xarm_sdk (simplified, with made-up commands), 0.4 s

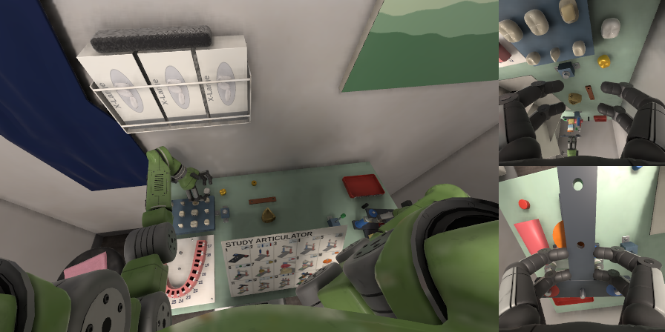R 239 -574 958, 0 0 -100, 16 99 0, 30, tips 18 -24 130, 18 22 129, -18 23 130, -18 -23 130. L 491 135 938, -13 -49 -86, 97 -26 0, 49, tips 18 32 130, 18 -32 131, -18 -32 130, -18 32 131. Base. Head -7 56. Camera 104 -10 1677, 56 -7 -83, -12 -99 0
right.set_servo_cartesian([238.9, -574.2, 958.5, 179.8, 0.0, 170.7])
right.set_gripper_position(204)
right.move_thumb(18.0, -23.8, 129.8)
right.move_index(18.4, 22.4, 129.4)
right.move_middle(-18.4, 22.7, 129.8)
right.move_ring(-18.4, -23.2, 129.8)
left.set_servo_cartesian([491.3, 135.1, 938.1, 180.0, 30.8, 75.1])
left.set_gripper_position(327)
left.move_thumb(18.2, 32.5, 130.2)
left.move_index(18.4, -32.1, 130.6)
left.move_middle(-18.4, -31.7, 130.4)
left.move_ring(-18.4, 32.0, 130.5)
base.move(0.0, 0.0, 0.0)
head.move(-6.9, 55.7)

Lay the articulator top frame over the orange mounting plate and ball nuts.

right.set_servo_cartesian([237.1, -584.9, 958.2, 179.7, 0.4, 170.3])
right.set_gripper_position(104)
right.move_thumb(18.2, -11.5, 123.9)
right.move_index(18.4, 2.3, 118.7)
right.move_middle(-18.4, 1.4, 118.1)
right.move_ring(-18.4, -1.4, 118.8)
left.set_servo_cartesian([491.4, 135.4, 938.1, 180.0, 30.8, 75.1])
left.move_thumb(18.2, 32.4, 130.2)
left.move_index(18.4, -32.2, 130.5)
left.move_middle(-18.4, -31.8, 130.3)
left.move_ring(-18.4, 31.7, 130.4)
